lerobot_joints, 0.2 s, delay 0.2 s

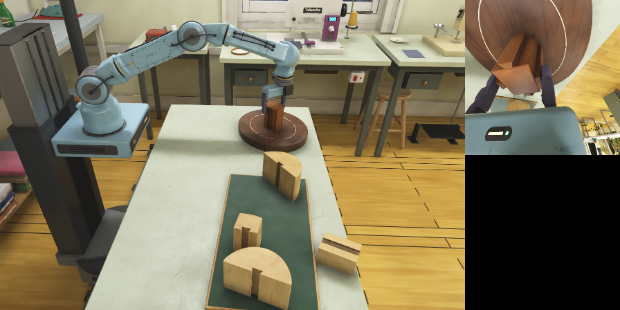R joints -8 60 -16 48 -10 87 31, 750 30 961, 0 1 -100, 87 49 0, 72. Torso joints 530. Base. Camera 616 -1179 1558, -4 82 -57, 100 4 0
{"j1.pos": -8.3, "j2.pos": 60.2, "j3.pos": -16.3, "j4.pos": 48.0, "j5.pos": -10.2, "j6.pos": 87.2, "j7.pos": 30.8, "grip.pos": 100, "t1.pos": 529.9, "forward.pos": 0.0, "left.pos": 0.0, "turn_left.pos": 0.0}

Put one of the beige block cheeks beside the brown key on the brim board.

{"j1.pos": -6.4, "j2.pos": 57.7, "j3.pos": -16.6, "j4.pos": 43.9, "j5.pos": -13.8, "j6.pos": 87.0, "j7.pos": 23.0, "grip.pos": 100, "t1.pos": 529.9, "forward.pos": 0.0, "left.pos": 0.0, "turn_left.pos": 0.0}
